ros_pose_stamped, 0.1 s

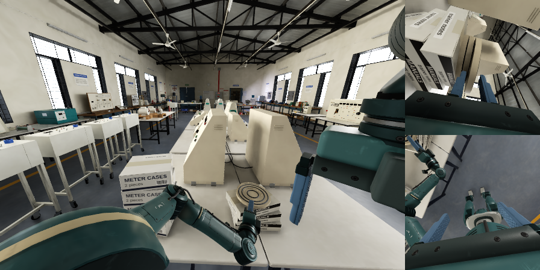R 287 28 543, 0 0 -100, 0 -100 0, 110. L 610 290 192, 92 39 1, -1 0 100, 30. Camera 93 69 697, 65 70 -29, 73 -68 0
right_pose: {position: {x: 0.2869, y: 0.0276, z: 0.5431}, orientation: {x: -1.000, y: 0.000, z: 0.000, w: 0.000}}
right_gripper: {position: 0.1100}
left_pose: {position: {x: 0.6096, y: 0.2902, z: 0.1923}, orientation: {x: 0.388, y: 0.585, z: 0.593, w: 0.394}}
left_gripper: {position: 0.0298}

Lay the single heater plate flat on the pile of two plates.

right_pose: {position: {x: 0.2869, y: 0.0276, z: 0.5432}, orientation: {x: -1.000, y: 0.000, z: 0.000, w: 0.000}}
left_pose: {position: {x: 0.5964, y: 0.2848, z: 0.1993}, orientation: {x: 0.387, y: 0.585, z: 0.594, w: 0.394}}
